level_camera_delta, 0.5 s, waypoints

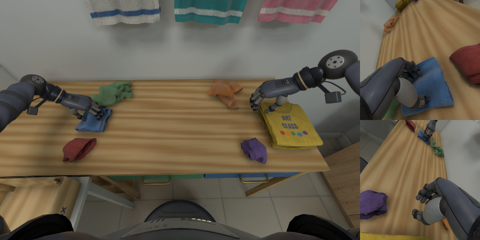R 304 425 351, 0 100 -1, -97 0 24, 23, tips 15 28 124, 21 66 125, 4 66 125, -12 66 122, -28 68 109. L -411 548 403, 1 100 0, -100 1 -9, 52, tips 15 -14 124, 21 -81 125, 4 -82 125, -13 -76 122, -27 -77 109. Base. Head 0 54. Camera 1357, 0 81 58, 100 0 0

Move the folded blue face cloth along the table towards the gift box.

R500500500t500499500i500500500r500500500l500500500 L485501500500501501499t500501500i500500500m500500500r500500500l500500500
